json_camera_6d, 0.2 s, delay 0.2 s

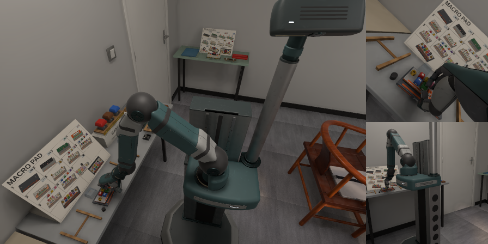R -376 348 970, -6 78 62, -98 -17 11, 8, tips 18 31 107, 18 63 108, 7 44 74. Base. Camera 1691, 1 -76 -65
{"arm": {"position": [-0.376, 0.348, 0.970], "rotation": [-0.191, 0.604, -0.774, -0.980, -0.169, 0.110], "gripper": 0.008, "thumb": [0.018, 0.031, 0.107], "index": [0.018, 0.063, 0.108], "middle": [0.007, 0.044, 0.074]}, "base": [0.000, 0.000, 0.000]}

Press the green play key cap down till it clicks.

{"arm": {"position": [-0.375, 0.353, 0.975], "rotation": [-0.191, 0.604, -0.774, -0.980, -0.169, 0.110], "gripper": 0.008, "thumb": [0.018, 0.031, 0.107], "index": [0.018, 0.063, 0.108], "middle": [0.007, 0.044, 0.074]}, "base": [0.000, 0.000, 0.000]}
